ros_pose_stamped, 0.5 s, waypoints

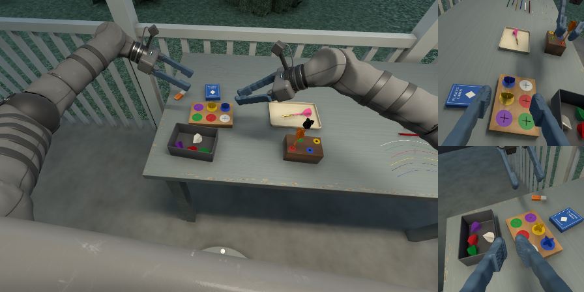R 573 14 191, 14 80 -59, 99 -15 3, 14. L 670 218 161, 8 -84 -54, -100 -10 0, 60. Camera 91 11 615, 56 9 -83, 15 -99 0
right_pose: {position: {x: 0.5726, y: 0.0139, z: 0.1913}, orientation: {x: -0.672, y: -0.585, z: -0.355, w: 0.285}}
right_gripper: {position: 0.0140}
left_pose: {position: {x: 0.6701, y: 0.2179, z: 0.1607}, orientation: {x: 0.651, y: -0.588, z: 0.355, w: 0.323}}
left_gripper: {position: 0.0601}

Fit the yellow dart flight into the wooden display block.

finished: true
